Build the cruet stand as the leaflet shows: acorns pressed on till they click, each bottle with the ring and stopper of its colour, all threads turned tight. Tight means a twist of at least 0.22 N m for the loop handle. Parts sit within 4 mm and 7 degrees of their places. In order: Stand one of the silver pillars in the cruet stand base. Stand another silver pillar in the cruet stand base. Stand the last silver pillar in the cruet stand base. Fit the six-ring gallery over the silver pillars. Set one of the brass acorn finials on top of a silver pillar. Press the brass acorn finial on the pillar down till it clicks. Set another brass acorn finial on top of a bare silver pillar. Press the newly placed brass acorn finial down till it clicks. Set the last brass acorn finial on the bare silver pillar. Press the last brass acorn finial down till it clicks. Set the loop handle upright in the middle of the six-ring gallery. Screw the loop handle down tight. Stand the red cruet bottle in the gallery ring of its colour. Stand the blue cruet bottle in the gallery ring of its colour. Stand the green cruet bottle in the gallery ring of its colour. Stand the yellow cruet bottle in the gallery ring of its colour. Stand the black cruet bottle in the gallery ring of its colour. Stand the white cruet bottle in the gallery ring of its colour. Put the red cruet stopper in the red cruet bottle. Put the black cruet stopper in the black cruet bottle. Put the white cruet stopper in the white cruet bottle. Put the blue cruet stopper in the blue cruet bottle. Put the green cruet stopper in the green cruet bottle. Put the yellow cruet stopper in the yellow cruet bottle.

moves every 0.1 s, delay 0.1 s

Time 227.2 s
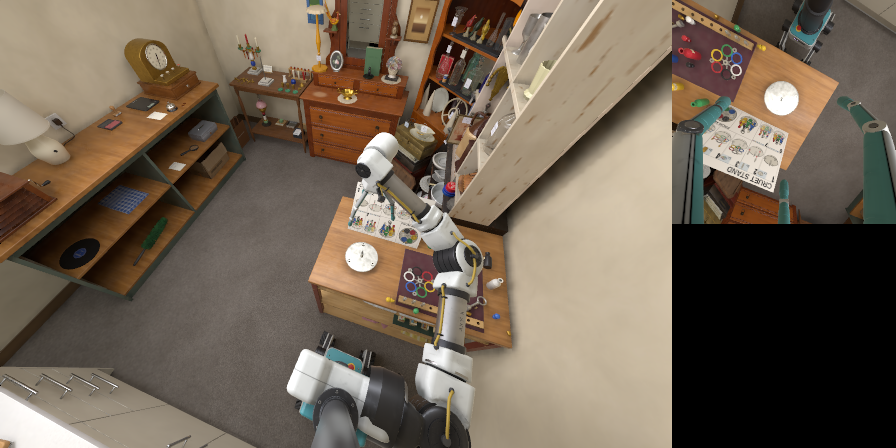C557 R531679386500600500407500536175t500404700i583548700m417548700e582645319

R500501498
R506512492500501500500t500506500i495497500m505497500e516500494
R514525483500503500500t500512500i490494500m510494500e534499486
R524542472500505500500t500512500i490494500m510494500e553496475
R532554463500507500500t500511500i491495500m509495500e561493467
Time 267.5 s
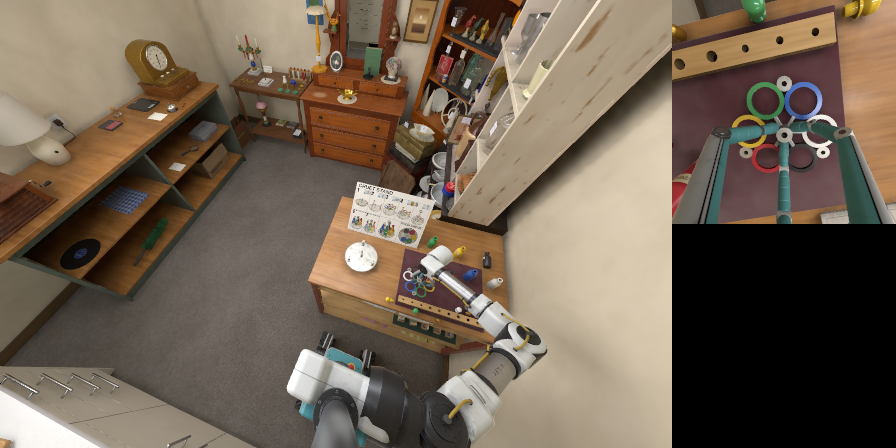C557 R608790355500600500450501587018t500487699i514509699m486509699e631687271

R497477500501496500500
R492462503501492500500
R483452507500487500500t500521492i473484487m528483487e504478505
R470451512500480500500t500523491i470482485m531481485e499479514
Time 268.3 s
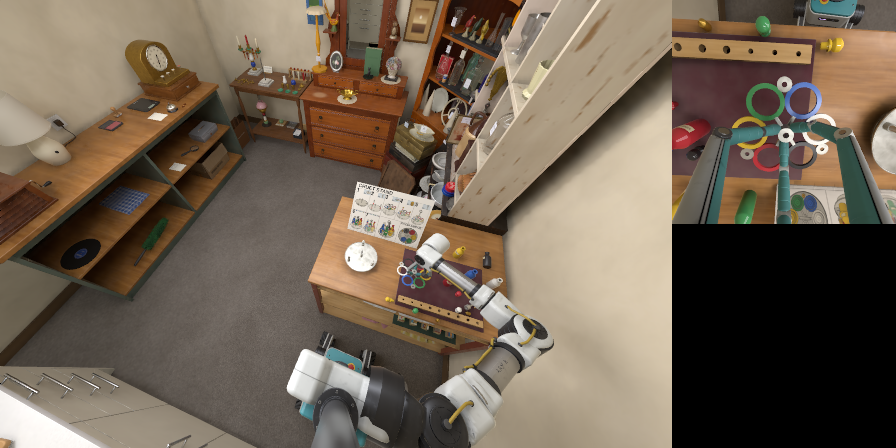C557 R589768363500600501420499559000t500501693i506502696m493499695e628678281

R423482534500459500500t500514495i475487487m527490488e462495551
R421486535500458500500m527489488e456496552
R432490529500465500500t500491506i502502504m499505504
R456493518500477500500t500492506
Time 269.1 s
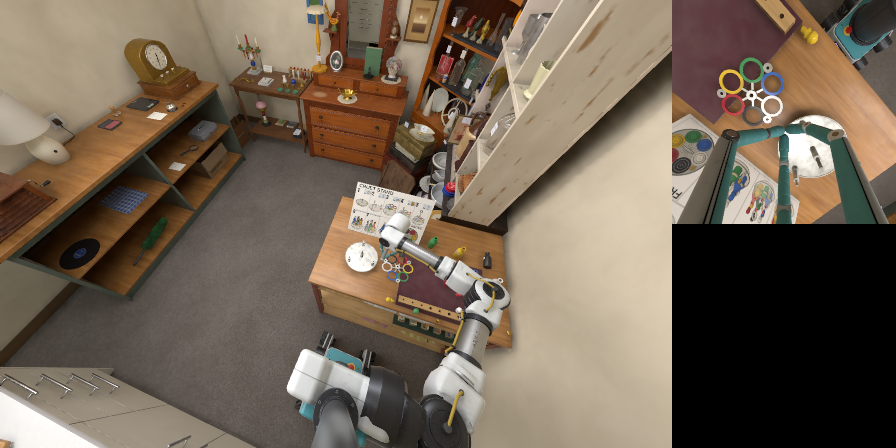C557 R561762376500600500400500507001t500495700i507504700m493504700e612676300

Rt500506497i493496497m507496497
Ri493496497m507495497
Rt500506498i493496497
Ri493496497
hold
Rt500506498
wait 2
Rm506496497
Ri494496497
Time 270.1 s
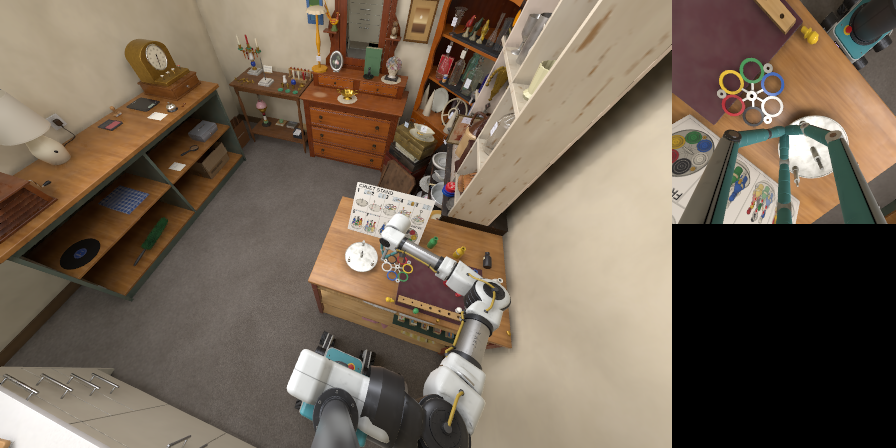C557 R560762376499600500400499508000t500496700i505504700m495504700e612676300

Rt500505498
R499499499
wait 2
R512508498500508499500t500504498i495497498m505497498
R525518497499517497500t500496499i501501499m498501499
R543531495499531495500t500485500i511507500m488507500
R552538494500539494500t500480500i516510500m484509500
R548541494500539494500t500484500i514508500
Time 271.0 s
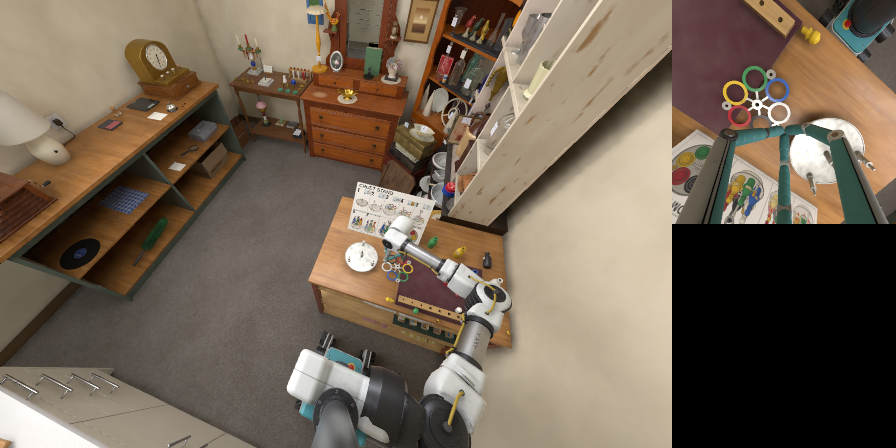C557 R570769375503600499404503529016t500485699i512508700m488508699e614680297

R538537495501531495500t500493500
R521530498501519497500m498501500
R509522499t500501500i500499500
R502512499t500501500e498504501
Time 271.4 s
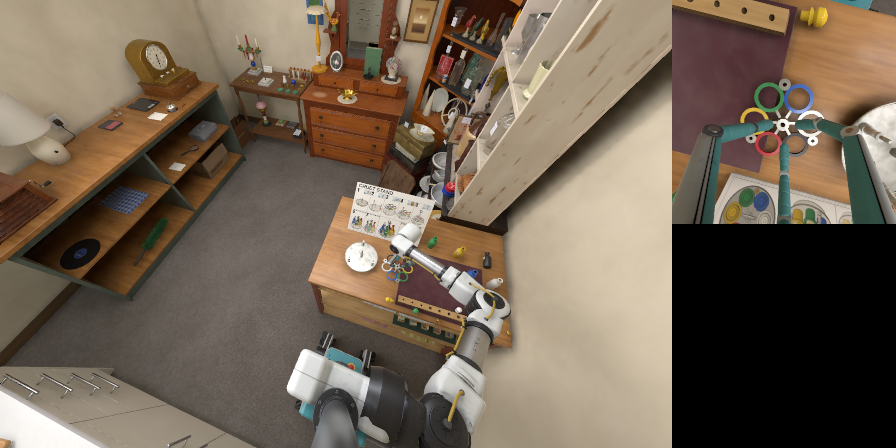C557 R582782374507600498420507560038t500475699i522513699m478513700e614686294

R499505499m500499500
hold
hold
hold
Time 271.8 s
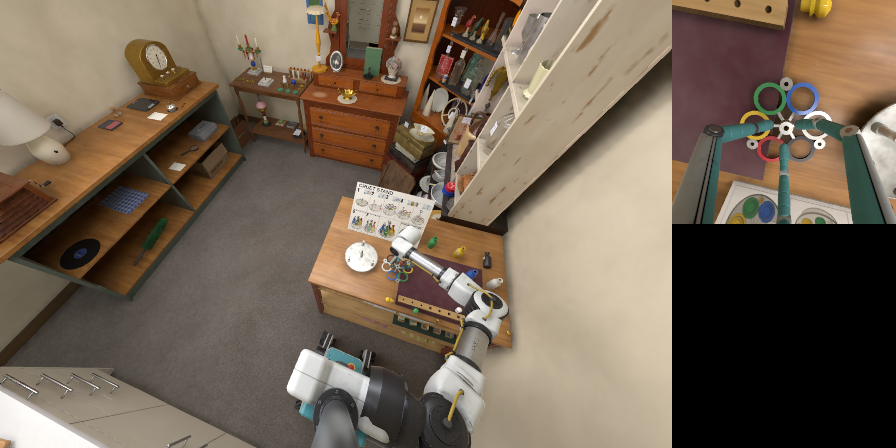C557 R583783374507600498420507560037t500475699i522512699m478512700e614686295

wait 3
R498507500
R498515500
R498520500
R498518500500501500500
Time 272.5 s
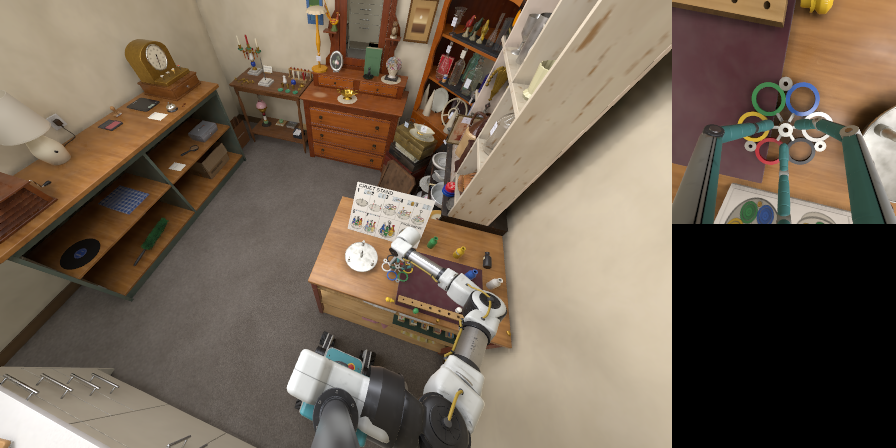C557 R582787374507600498420507560037t500475699i522512699m478512700e613688295

hold
R499505499
hold
hold
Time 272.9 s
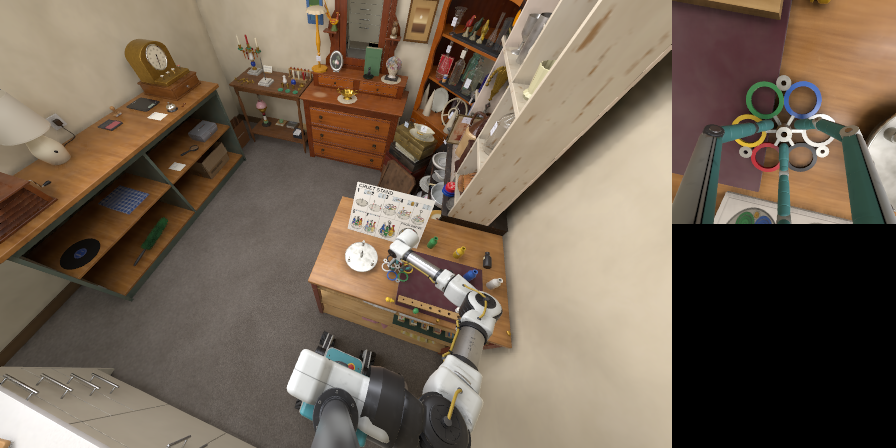C557 R582790374507600498421507561037t500475699i522512699m478512700e612690295

hold
Rt500502500i498499500m503499500
Rt500505500i496498500m504498500
Ri496498500m504498500
Rt500505500i496498500m504497500
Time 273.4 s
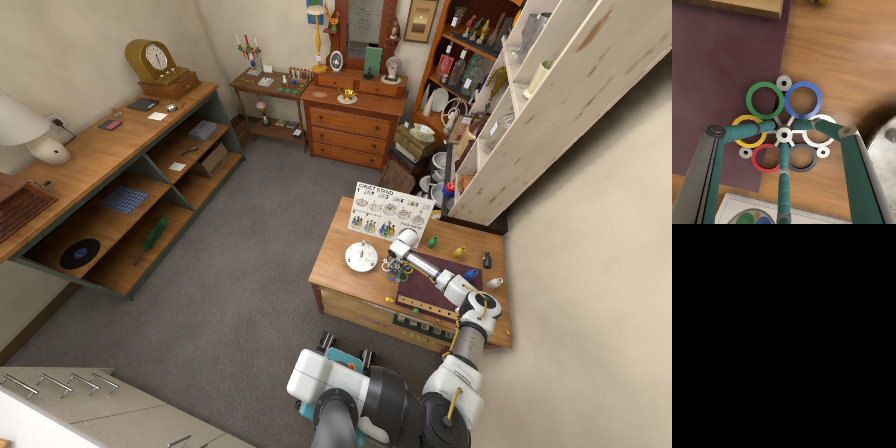C557 R582790374507600498421507561028t500480699i518510699m482510699e612690295

Rt500505500i496498500m504498500
Rt500505500i496498500m504498500
Rt500505500i496498500m504498500
Rt500504498i495497498m506497498
Rt500514494i482489492m518489492
Rt500523490i470483486m530482485
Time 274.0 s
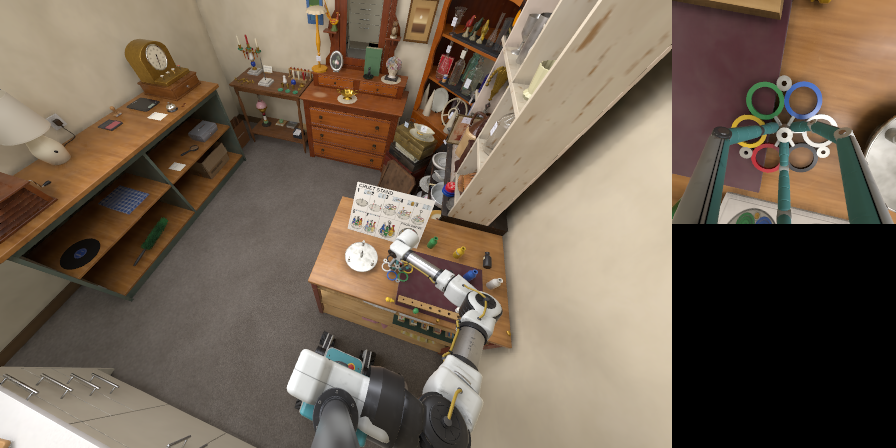C557 R582791374507600498421507561019t500485699i514508699m486508699e612690295

R498496499500499499500t500526489i467481483m534481483
R498484499500498500500t500525490
R497469500500495500500
R493453502500489501500
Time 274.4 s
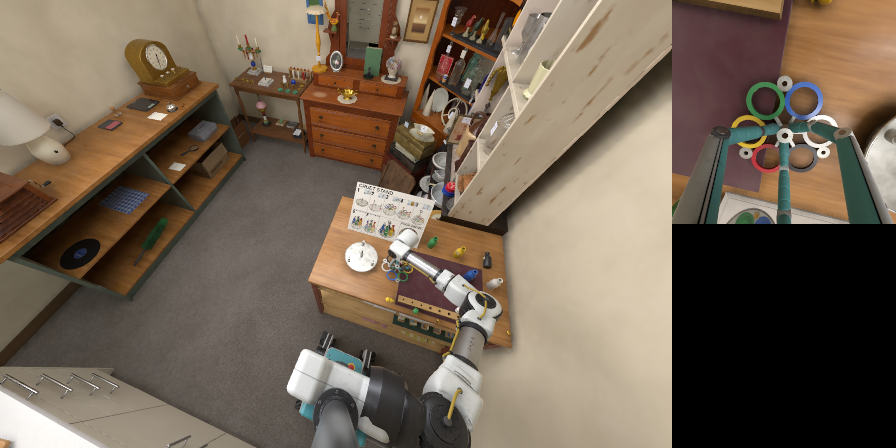C557 R582789374507600498420507560017t500487698i514508699m487508699e613688294

R486443503499482501500m533480483e507471504
R477444506499478502500e502472508
R469450508499475502500e495474514
R458460511499473502500e486481519
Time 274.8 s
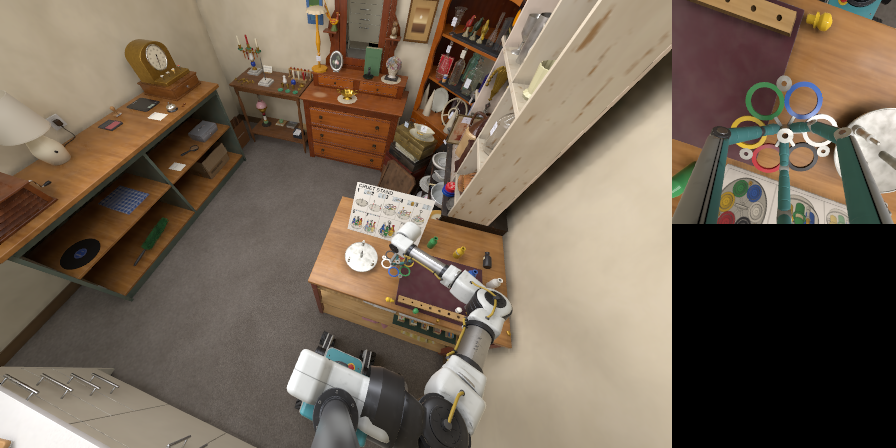C557 R578772375506600499410506543017t500487698i514508699m486508699e615679297

R448467514499470502500e478485524
R437475517499467503500e469490529
R429482520499465503500e461495531
R426487520500465503500e456497532
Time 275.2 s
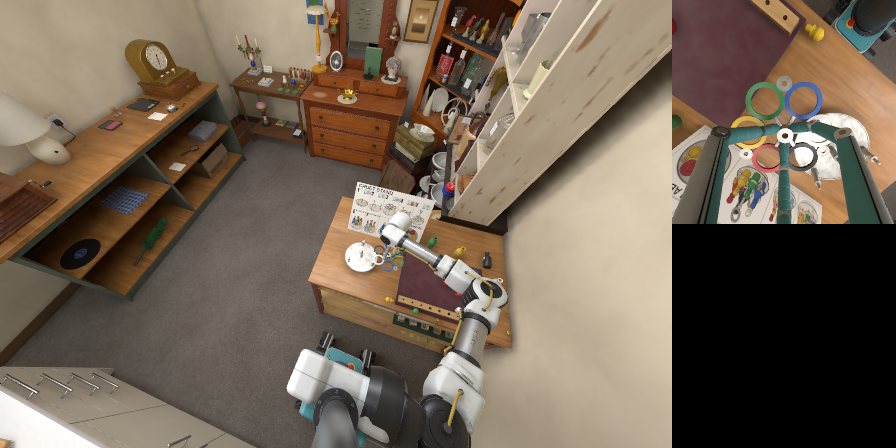C557 R560762380503600499400503509017t500487698i514508699m486508699e605675306

R427491520501467502500e453497531
R440498516501474502500
R455506511501481501500
R475512506
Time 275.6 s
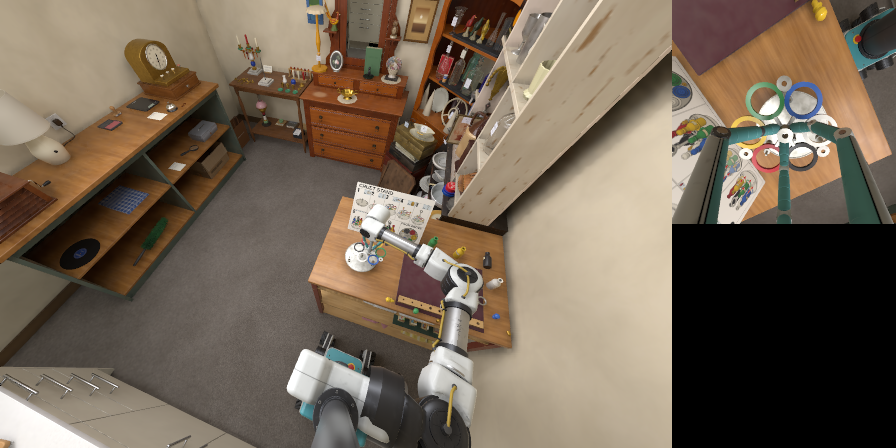C557 R539760386501600500404501474017t500487698i514508699m486508699e592675314

R488513502501495501500
R496509500
Rt500523491i467481483m534481482
hold
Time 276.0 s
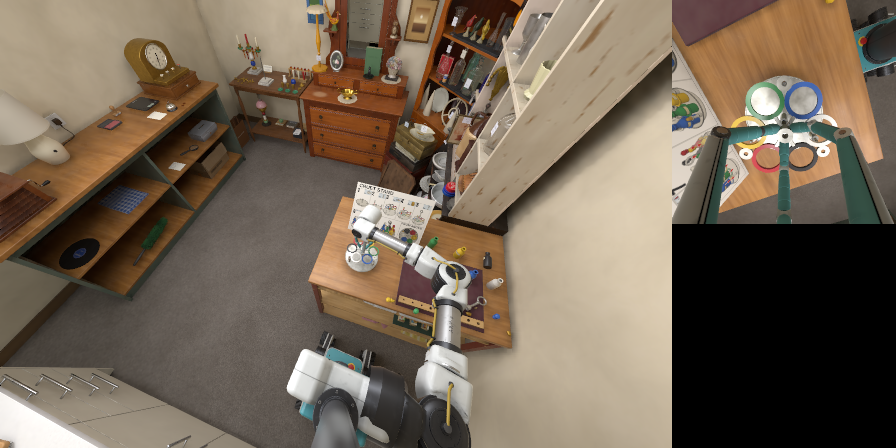C557 R534764387500600501405500467017t500487698i514508699m486508699e590677314

hold
hold
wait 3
R500501500499501502500
R502504501498502504500
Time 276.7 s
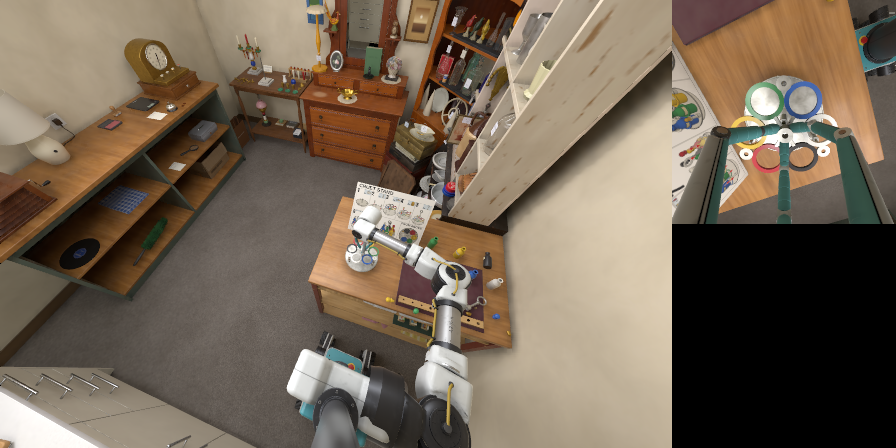C557 R534764387500600501405500468017t500487698i514508699m487508699e590677314

R502508501
R501510501
R499511499
R498510499
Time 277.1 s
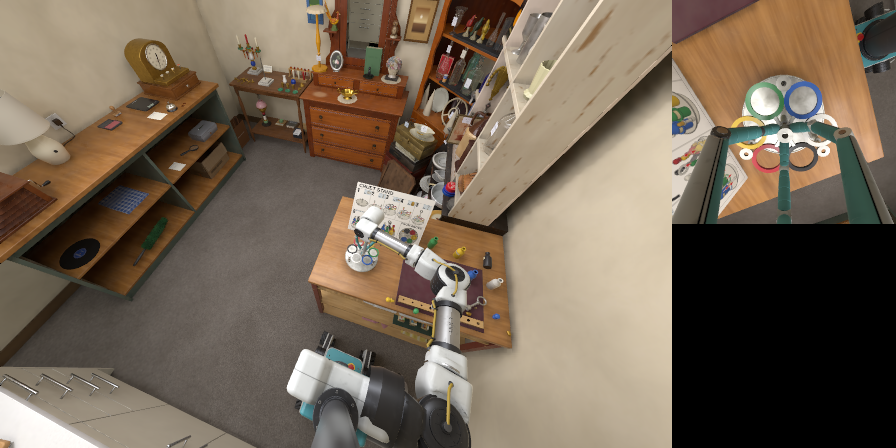C557 R535769388496600499405496469017t500487698i514508699m487508699e590680314

Rt500523492i466482483
hold
hold
hold
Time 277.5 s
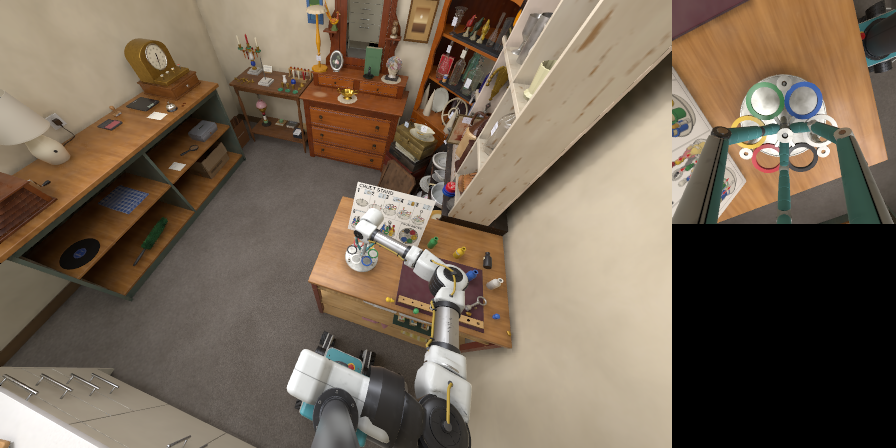C557 R535770388496600499405496469017t500487698i513508699m487508699e589681314

R499501499
R499504499501500500500
R499506499
R499505499
hold
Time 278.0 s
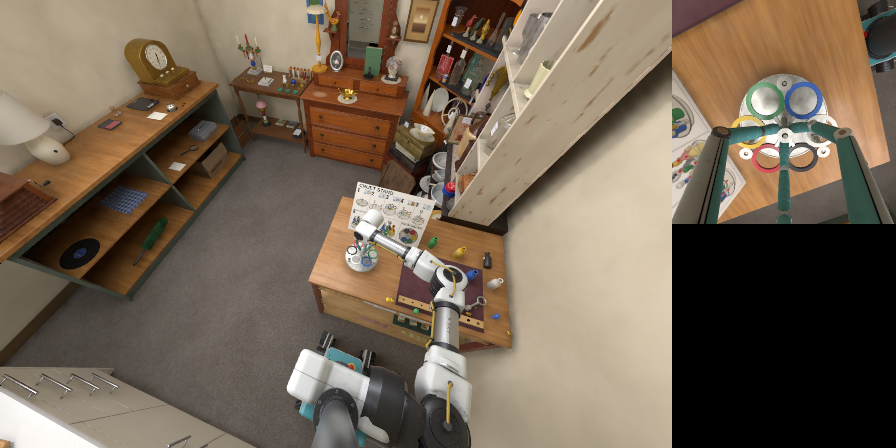C557 R535772388496600500405496469017t500487698i513508699m487508699e589682314

hold
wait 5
R499501499
R499503499
R499504499
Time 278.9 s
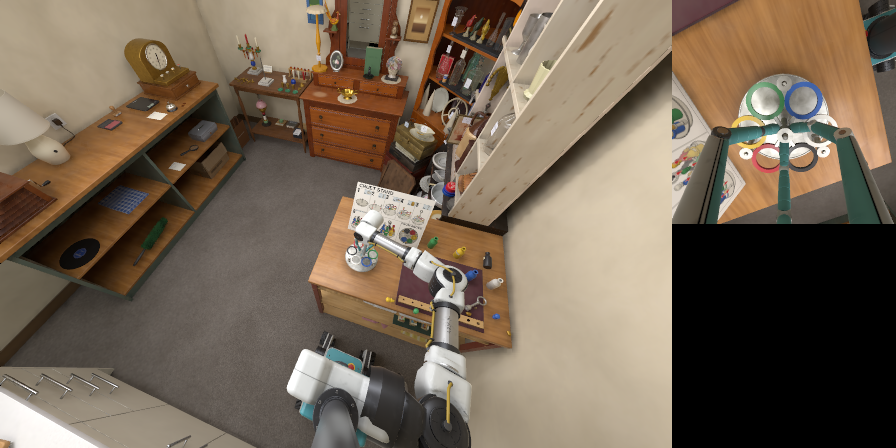C557 R535773388496600500405496469017t500487698i513508699m487508699e589683313

R498503499
hold
R499500499
Rt500522492i465482482m535482482
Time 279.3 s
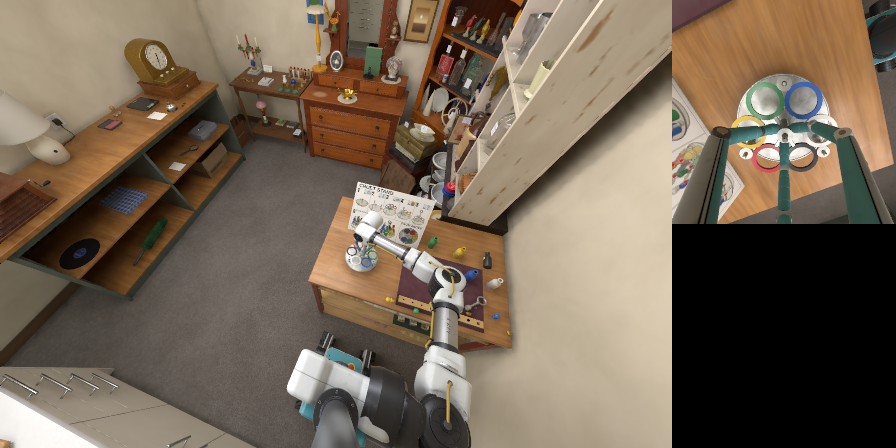C557 R535774388496600500405496469017t500487698i513509699m487508699e589683313

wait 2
R499500500t500511497i482490493m518490493
Rt500499500i500500501m500500501
Ri501500500m499500500
Rt500499500i501501500m499501500
Rt500499499i501501499m499501499
